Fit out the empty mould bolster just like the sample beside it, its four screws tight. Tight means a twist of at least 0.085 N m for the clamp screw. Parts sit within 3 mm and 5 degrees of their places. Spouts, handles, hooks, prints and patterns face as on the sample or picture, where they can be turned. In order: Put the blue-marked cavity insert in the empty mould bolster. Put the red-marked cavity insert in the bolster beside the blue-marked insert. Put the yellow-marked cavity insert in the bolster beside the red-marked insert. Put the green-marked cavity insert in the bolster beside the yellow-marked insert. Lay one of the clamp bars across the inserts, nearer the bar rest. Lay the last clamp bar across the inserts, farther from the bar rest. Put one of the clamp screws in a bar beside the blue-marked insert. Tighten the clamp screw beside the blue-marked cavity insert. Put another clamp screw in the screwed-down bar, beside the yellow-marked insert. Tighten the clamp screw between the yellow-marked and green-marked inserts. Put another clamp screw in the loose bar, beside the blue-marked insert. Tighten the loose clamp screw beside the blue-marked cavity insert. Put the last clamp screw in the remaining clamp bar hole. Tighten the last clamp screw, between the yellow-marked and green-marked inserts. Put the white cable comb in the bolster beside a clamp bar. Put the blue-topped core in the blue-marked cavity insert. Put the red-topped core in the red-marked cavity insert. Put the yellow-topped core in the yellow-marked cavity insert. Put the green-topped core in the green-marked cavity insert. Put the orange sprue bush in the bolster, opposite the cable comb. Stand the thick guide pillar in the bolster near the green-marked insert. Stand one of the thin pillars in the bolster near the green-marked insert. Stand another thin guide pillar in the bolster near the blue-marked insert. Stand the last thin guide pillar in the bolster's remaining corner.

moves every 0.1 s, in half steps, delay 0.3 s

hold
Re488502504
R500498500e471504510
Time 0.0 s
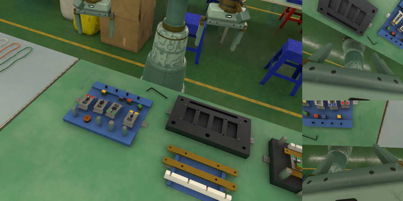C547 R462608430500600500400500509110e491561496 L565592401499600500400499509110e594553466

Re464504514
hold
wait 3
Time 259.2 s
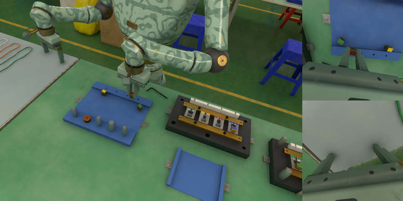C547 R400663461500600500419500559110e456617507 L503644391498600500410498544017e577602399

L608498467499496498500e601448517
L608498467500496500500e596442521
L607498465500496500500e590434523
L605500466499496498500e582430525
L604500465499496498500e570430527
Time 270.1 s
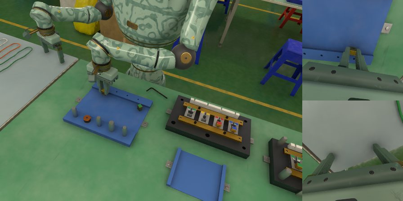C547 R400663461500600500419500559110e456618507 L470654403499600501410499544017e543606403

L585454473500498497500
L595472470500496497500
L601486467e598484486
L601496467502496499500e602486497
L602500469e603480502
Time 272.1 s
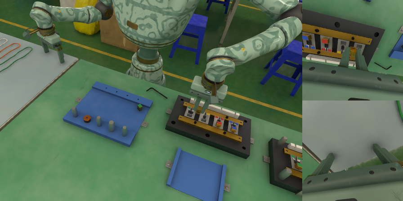C547 R401663461500600500420500559110e456618507 L565642371498600501406498535017e624563407

L504510499
L501504502
hold
L498500501
hold
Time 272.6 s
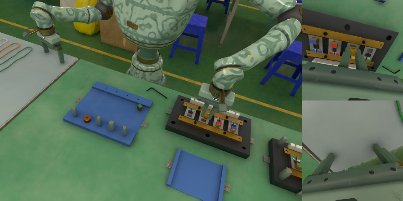C547 R401663461500600500419500559110e456617507 L570646370499600501406499535017e625565409

hold
L498504501
L498508501
L500508500
L500508500
L500508500
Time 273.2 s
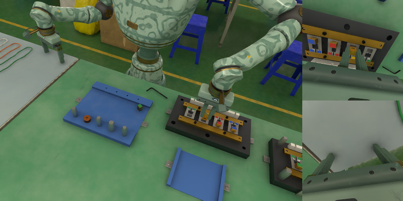C547 R401663461500600500419500559110e456617507 L569647370499600501406499535017e624565409

L500508500
L501508502
L501508502
hold
hold
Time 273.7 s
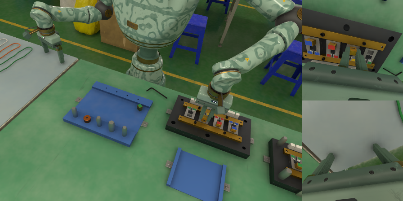C547 R401663461500600500419500559110e456617507 L569650370499600501406499535017e624567409

hold
L500506500
L500512500
L501516502
L501514502
L501514502
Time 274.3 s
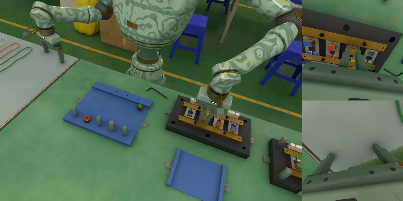C547 R401663461500600500419500559110e456617507 L569651370499600501406499535017e623568409

L501512502
L501508502
L501502502
hold
hold
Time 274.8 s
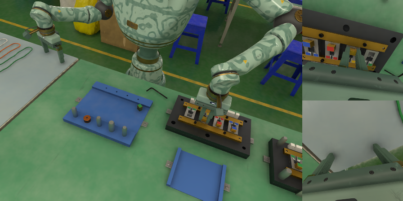C547 R401663461500600500419500559110e456617507 L569652370499600500406499535017e623568409

L500498500
hold
hold
hold
L500500500500500500513
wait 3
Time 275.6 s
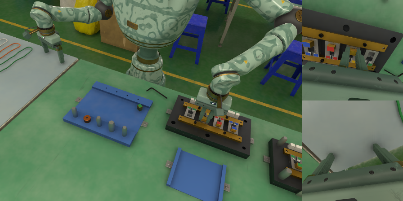C547 R401663461500600500419500559110e456617507 L569652370499600501406499535026e623568409

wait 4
L501500502
L501488502
L498470501
L496446501
L493430504
L475442508500494500500
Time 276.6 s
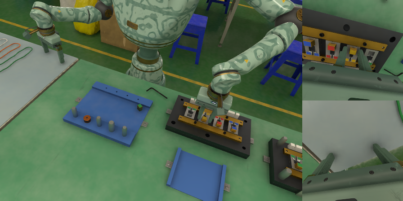C547 R401663461500600500419500559110e456617507 L569649370499600501406499535030e624565409

L453468513500484500500
L442484515500480500500
L443488516500478500500e471476446
L445490518500474500500e474524472
L439494517500468500500e475578498
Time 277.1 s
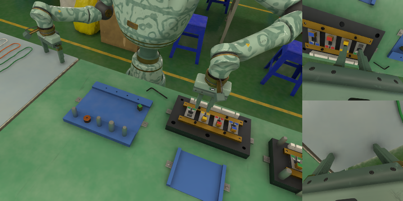C547 R401663461500600500419500559110e456617507 L561637372499600500404499526030e622556401

L435498519501466502500e464598504
L427498519501464502500e452588496
L408500525500454500500e429590484
L388500529500442500500e404592476
L380508531500436500500e388584476
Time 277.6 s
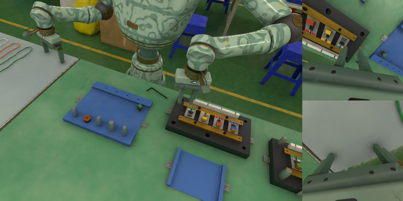C547 R401663461500600500419500559110e456618507 L544636378499600501400499497030e613573398

L384518530500438500500e388572485
L404534526500450500500
L429546521498462501500
L459550514498476501500
L482546507
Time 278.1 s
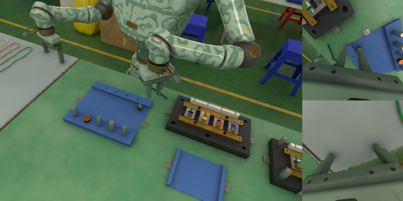C547 R400663461500600500419500559110e456617507 L514640385500600501415501448030e585594393

L496532501
L500518500
hold
hold
hold
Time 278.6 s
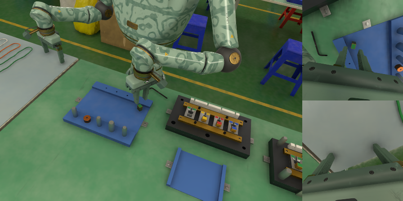C547 R401663461500600500419500559110e456617507 L508650387500600501420500439030e579600397

L502496499501516502500
L502492499501538502500
L500490500500564500500e500496494
L500490500500584500500e499494493
L500490500500598500500e501492489
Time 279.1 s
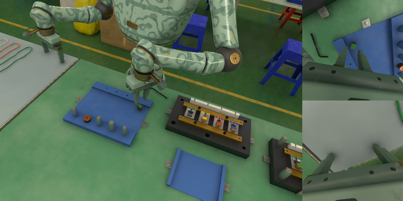C547 R401663461500600500419500559110e456617507 L508649387499600501413500450030e580599397

L500492497498606501500e501490489
L499500498500600500500e500494494
L499506498500590500500
L500506500500572500500
L502504499500554500500
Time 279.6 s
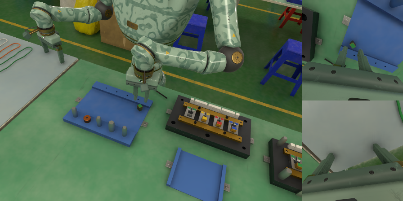C547 R401663461500600500419500559110e456617507 L508648387499600501407499536030e580597395

L502504499500536500500
L500502500500520500500
L501500502500510500500
L501500502500508500500
L501502502500508500500
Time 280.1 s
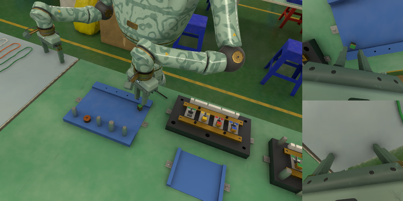C547 R401663461500600500419500559110e456617507 L508649386499600501432499573030e580597394

L500502500500506500500
L500502500500506500500
L500502500500506500500
hold
hold
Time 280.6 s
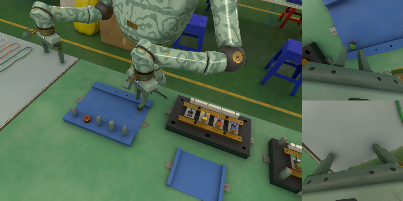C547 R401663461500600500419500559110e456617507 L508649386499600501437499578030e580596394

hold
L500514500
L500528500
L500534503
L501532502e499516517
L501524502
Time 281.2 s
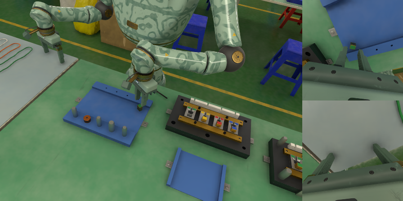C547 R401663461500600500419500559110e456617507 L508652386499600501439499579030e580598395

L500516500
hold
hold
hold
L500500500500500500470
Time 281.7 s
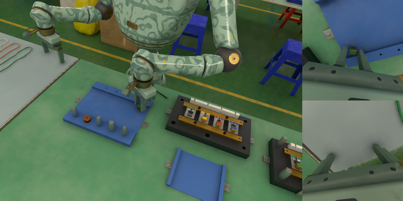C547 R400663461500600500419500559110e456617507 L508659387500600501438499579030e580600398

hold
hold
hold
hold
hold
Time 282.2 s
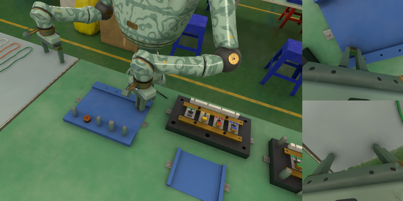C547 R401663461500600500419500559110e456617507 L508659386499600501439499579017e580600398

L501480502
L506460500498498501500
L523440493500490500500
L545432488500480500500
L570442483502472499500
L588460481502466499500
L598478480502464499500e590438508
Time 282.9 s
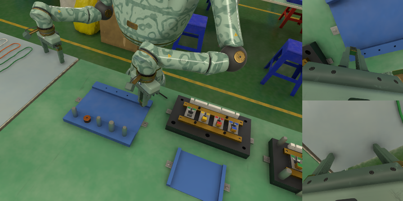C547 R400663461500600500419500559110e456617507 L513647385499600500433499574017e586594394

L601490477500464500500
L601498477500466500500
L598502477502468499500
L587506479502474499500
L572508483499480498500
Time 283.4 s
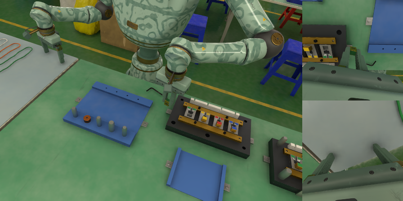C547 R401663461500600500419500559110e456617507 L538642380499600501413498548017e609576395

L552512487
L532516491500498500500
L516514497
L506508500
L501504502
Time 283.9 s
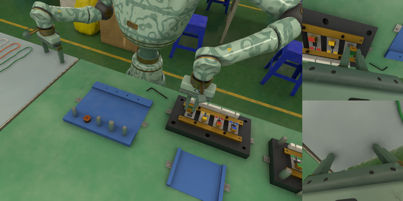C547 R401663461500600500419500559110e456617507 L556645375499600501406499535017e618558395

hold
hold
hold
L498504501
L498508501
L498510501
